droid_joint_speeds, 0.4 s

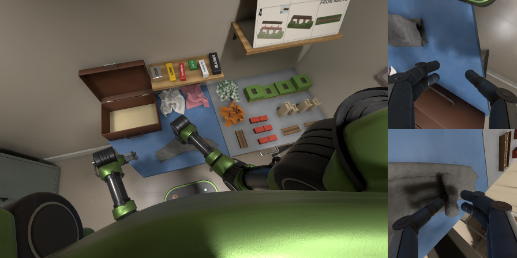R joints -30 1 86 2 -86 139, 389 -105 50, -21 -57 -79, -27 -75 61, 27, tips 0 -23 146, 12 22 147, -12 21 147. L joints 15 -20 113 -15 -84 -88, 370 270 86, 26 -36 -89, -17 89 -41, 42, tips 0 30 145, 12 -29 147, -12 -29 146. Torso joints 756. Base. Camera 91 -13 939, 40 -10 -91, -24 -97 0

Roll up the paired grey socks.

[0.32, -0.33, 0.54, 0.44, 0.18, -0.30, 0.73, 0.000, -0.003, 0.001, 0.000, 0.002, 0.000, 0.000, 0.002, 0.000, 0.00, 0.00, 0.00, 0.00, 0.00, 0.00, 0.67, 0.000, 0.000, 0.000, 0.000, 0.000, 0.000, 0.000, 0.000, 0.000, 0.000, 0.000, 0.000, 0.000]
